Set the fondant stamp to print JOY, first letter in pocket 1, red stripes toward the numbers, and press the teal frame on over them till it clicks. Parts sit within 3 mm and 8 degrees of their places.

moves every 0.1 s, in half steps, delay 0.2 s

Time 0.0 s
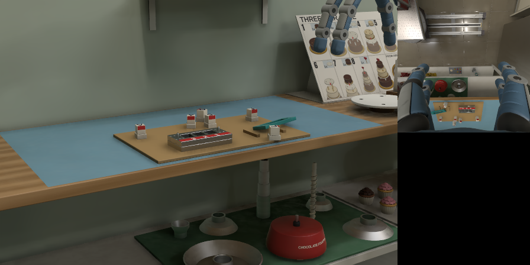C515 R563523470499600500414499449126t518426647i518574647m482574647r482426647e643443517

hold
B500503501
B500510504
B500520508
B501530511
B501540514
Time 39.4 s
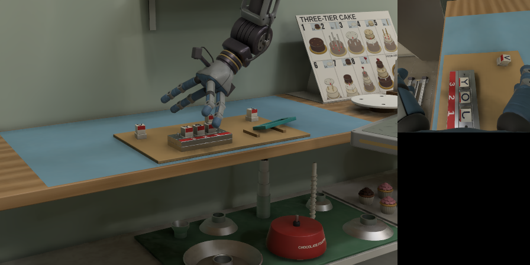C515 R492573571438569463454506589126t518400628i518602629m482601630r482399629e561445562

R564490554484532458500t500511508i500489507m500489507r500511507
R566494558488536455500t500510508i500489508m500489508r500511507
R566496558492538455500t500504503i500493505m500494505
R568494555496542456500t500503502i500495503m500495503r500505503
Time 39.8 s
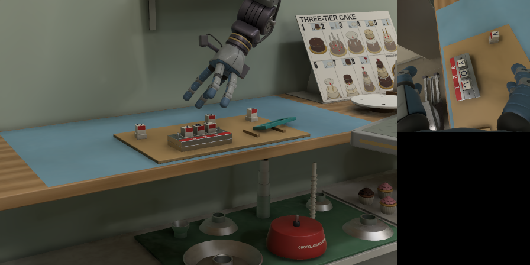C515 R503569580449579466474523594126t518411637i518590637m482590636r482410637e567440562

R568496555500544458500i500495502m500494502r500505502
R568494557505546459500t500509504i500484506m500484506r500515506
R566496556507546461500t500501501i500500501m500501500r500500501
R566496556509548462500t500504502i500493503m500493503r500506503
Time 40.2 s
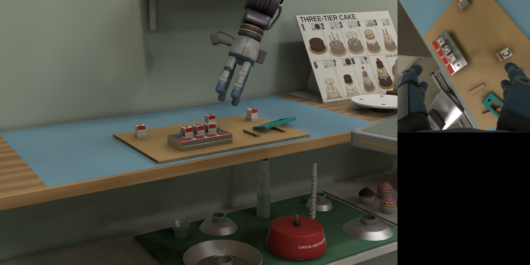C515 R518568592467591476511529595126t518417641i518582642m482582642r482418642e572436561

R566498554512548466500t500500501i500504499m500504499r500496499
R561504550514546472500t500498499i500505498m500504498r500496498
R552514543515540478500
R541528533512528484500
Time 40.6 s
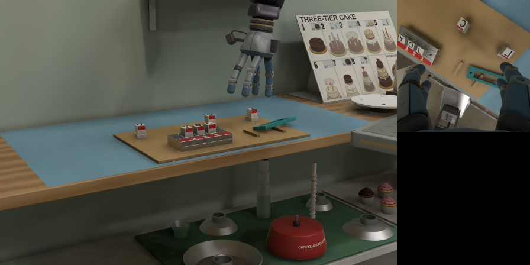C515 R533568605486598490550516585126t518421644i518575645m482575645r482424645e576434561

R531538522507518491500m500502499
R520542515i500500499
R511540509502502498500
R504530503
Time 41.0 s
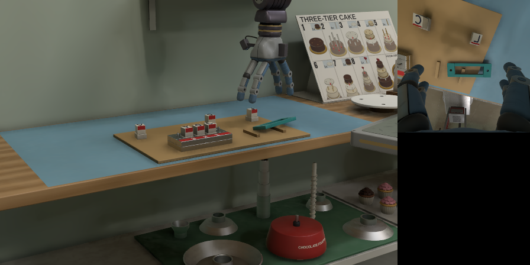C515 R542573613496600500569503572126t518418642i518582643m482581642r482419642e576436564

R502518502
hold
hold
hold
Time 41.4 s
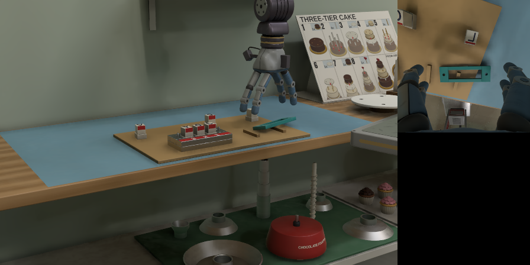C515 R544579614497600501570502572126t518418642i518581642m482581642r482419642e575440567

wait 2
R500506500502500502500t500502502i500499501m500498501r500502501
R500514500t500501501i500500501m500499501r500501501
R500524502504500503500t500505502i500494503m500493503r500507503
R500530502507500505500t500502501i500499501m500500501r500501501
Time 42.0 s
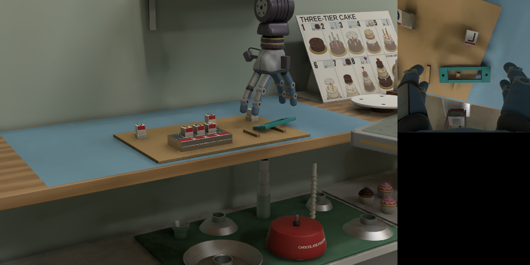C515 R544580614496600502570501572126t518419643i518581642m482581643r482419643e575441568

R502532500506500503500i500496502m500498501r500502501
R502526498504500501500t500504501i500493502m500494502r500506502
R502518498t500501501i500498501m500498501r500501501
R502512498t500501500i500497501m500496501r500503501
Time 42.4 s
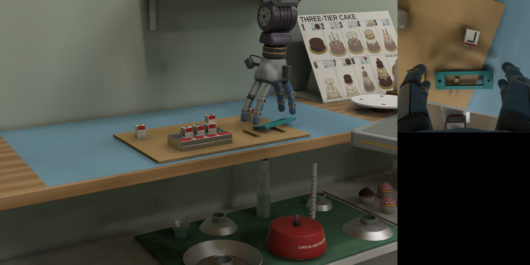C515 R544586615494600505570500572126t518421644i518579644m482579644r482422644e574444570

Rt500499501i500502500m500502500r500498500
Rt500500501
Rt500501501i500495501m500496501r500505501
Rt500505501i500496501m500495501r500505501
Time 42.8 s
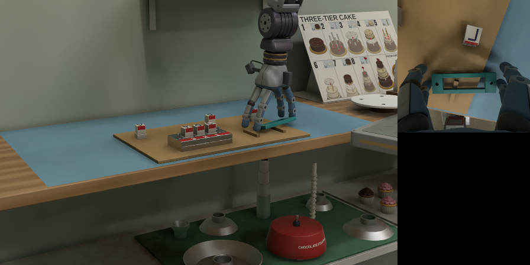C515 R544589614494600506570500572126t518423645i518576645m482576645r482424645e573445571

Rt500507501
Rt500504501i500498501m500497501r500503501
Rt500503502i500492503m500492503r500509503
Rt500505502i500487503m500487504r500514504
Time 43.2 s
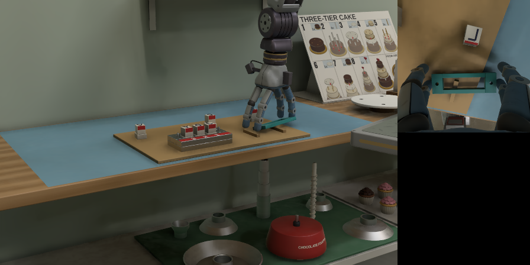C515 R544589614494600506570500572126t518427646i518572646m482573646r482427646e573445571

R500498500t500505502i500488503m500487504
R500486500m500487504r500513504
R500470500
R500450500
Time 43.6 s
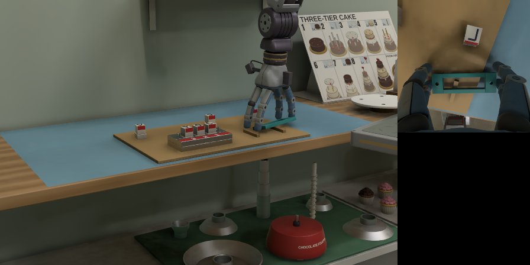C515 R544588614494600506570500572111t518433649i518561649m482572646r482428646e574444570

R498436502
R500432500t500496497i500511496m500498500r500502500
R500442500m500497500
R500466500i500510497r500503500
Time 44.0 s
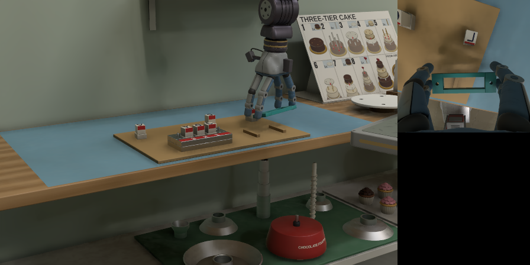C515 R544579614494600506570500572109t518434649i518559650m482572646r482428646e576438566

Rm500496501r500504501
Rm500495501r500505501
R500500500m500495502r500505502
R498500498m500494502r500506502
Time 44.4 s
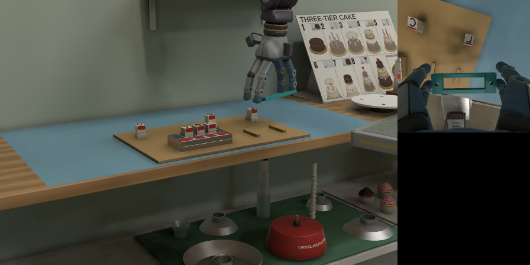C515 R544571614494600506570500572124t518430646i518570646m482572645r482427645e578433562

R491498493502502500500
R480498485504504499500m500493502r500507502
R460496469506506497500
R442496455510510497500m500493503r500508503
R425494439514512498500m500492503
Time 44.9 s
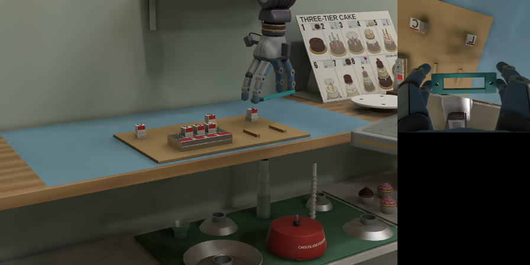C515 R541570612494600508571498570124t518430646i518570646m482572645r482428645e576433559

R414494431514514500500r500508503
R410494427515514506500m500491503r500509503
R410494427515516510500m500491503
R410492429512516515500m500490503r500510503
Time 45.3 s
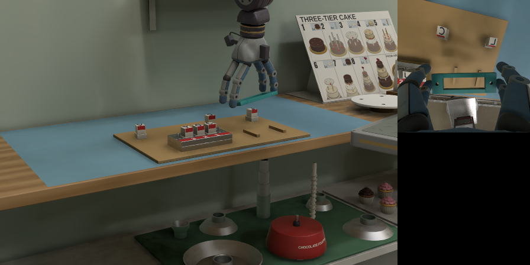C515 R527569601497599516576492564124t518430646i518570646m482572646r482428646e568431551

R412496431510516517500
R425506439506514517500m500489503
R439518450504510514500r500511503
R457526467501508510500m500489503
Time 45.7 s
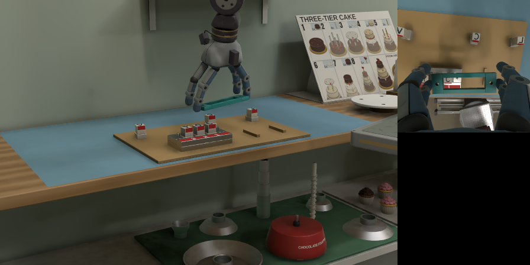C515 R507568586490596527584494555124t518430646i518570646m482572646r482428646e559431539

R473528477501504506500m500488503
R487522490r500512503
R493516495
R498508500r500513504
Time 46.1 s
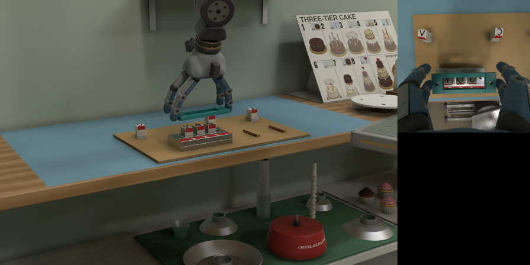C515 R497573577484594529587499550124t518430646i518570646m482572646r482428646e551435535

Rm500487504r500513504
Rr500514504
hold
Rm500486504
Rr500515504
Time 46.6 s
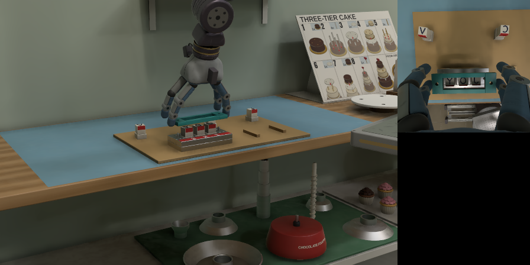C515 R496575577484594529587500550124t518430646i518570646m482572646r482428646e550436535

Rm500485504
hold
Rr500516504
R500502498m500484504
hold
R498506498498500498500r500517504
R496508501m500483504
R498512500
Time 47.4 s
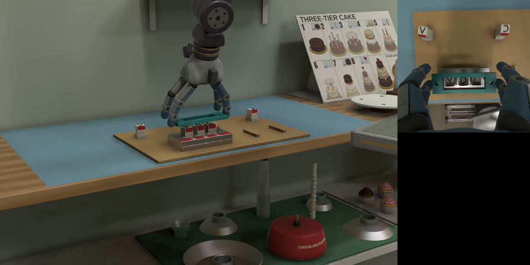C515 R496575577484595529587499550124t518430646i518570646m482572646r482428646e550436536

R500514500500500498500r500517504
R500518500m500482504r500518504
R500518498
R500518498
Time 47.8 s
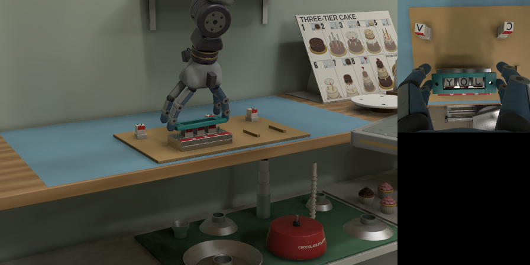C515 R496578577485595528587499550124t518430646i518570646m482572646r482428646e549438536

R500518500m500481504r500519504
R500512502
R500508500
Rr500519505
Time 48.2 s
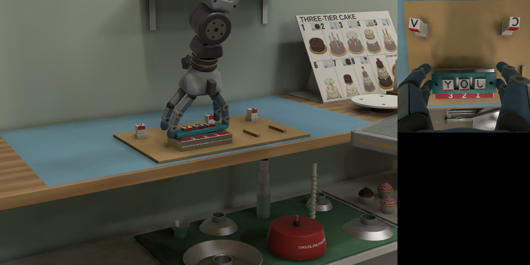C515 R496582577486595528587499550124t518430646i518570646m482572646r482429646e546440537

Rm500480504r500520505
Rm500480505
Rm500480505
Rm500479505r500521505
hold
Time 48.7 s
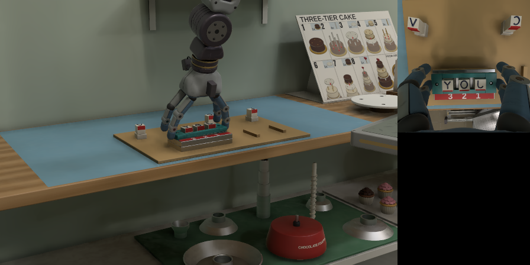C515 R496582577485595528587499550124t518430646i518570646m482571646r482428646e546441538

hold
Rt500497500i500503500m500482506r500518506
Rt500493499i500507499m500486506r500514506
Rt500491497i500509497m500491504r500509504
Rm500492503r500507503
Rt500496498m500494502r500506502
Rm500495502r500505502
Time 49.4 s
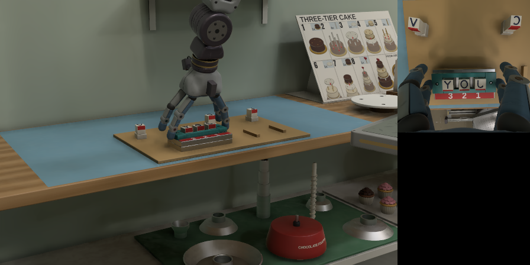C515 R496582577485595528587499550126t518422644i518578644m482573647r482428647e546441538

Rm500496501r500503501
Rm500498500r500502500
Rm500499500r500501500
Rm500500499r500500499
Rm500501499r500499499
Rm500502499r500498499
Rm500503499r500497499
Rm500505498r500495498
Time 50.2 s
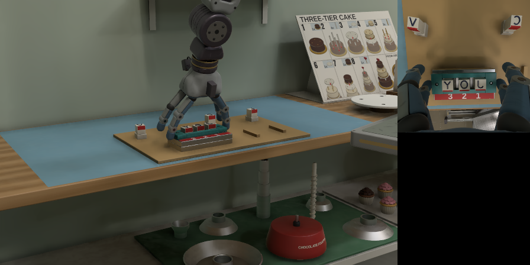C515 R496583577485595528587499550126t518420643i518580643m482575645r482425645e546441538

hold
hold
Rm500502499r500498499
hold
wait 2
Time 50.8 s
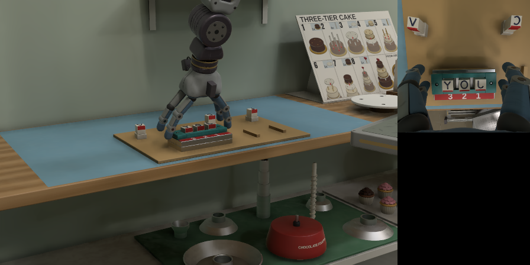C515 R496583577485595528587499550126t518420643i518580643m482580643r482420643e546441537

R500494500
R500486500
R500478500
R500474500500500498500t500503502i500498501m500499501r500501501
R502478500497500494500t500506504i500494503m500496503r500504503
R502486498495500491500t500509503i500491503m500492503r500508503
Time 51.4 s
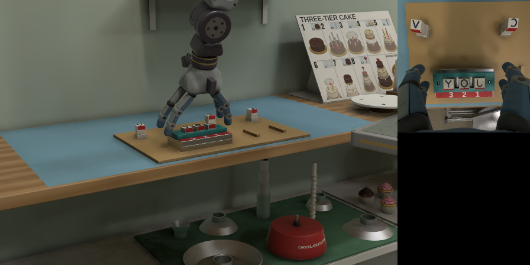C515 R496579577485595528587499550126t518420643i518580643m482580643r482420643e548438536

R501494496492502489500t500511502i500489503m500489503r500511503
R503498494488502487500t500509500i500490501m500488501r500512501
R503502494487500490500t500504500i500490500m500490500r500510500
R503502494483500492500t500502500i500490500m500490500r500509500
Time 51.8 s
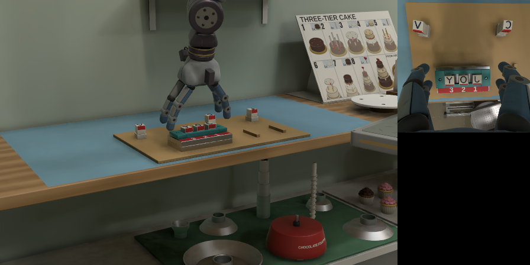C515 R496577576491596525587495549126t518429647i518572646m482573646r482427646e548438536

R503502496481502492500t500503500i500496500m500495500r500505500
R503502496479502495500t500506500i500495500m500495500r500505500
R503504496479502497500t500508500r500504500
R502508498482502498500t500501501i500493501m500493501r500507501
